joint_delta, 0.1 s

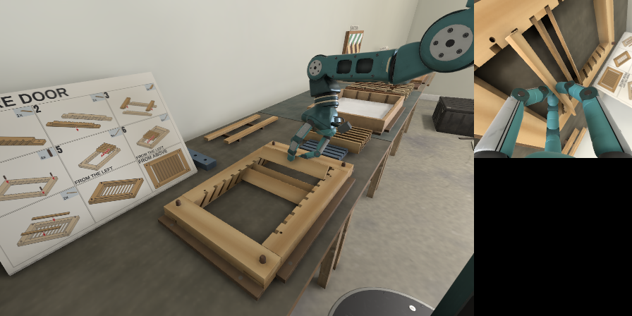R joints 45 17 66 12 -107 -47, 415 -174 54, 52 37 -77, 85 -21 48, 2, tips 0 -7 151, 12 7 152, -6 3 152. Torso joints 835. Base. Camera 475 393 357, 15 -86 -48, -99 -16 -2

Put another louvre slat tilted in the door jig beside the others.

R499501493496508491501t500513492i480488487m517490487 B500500500
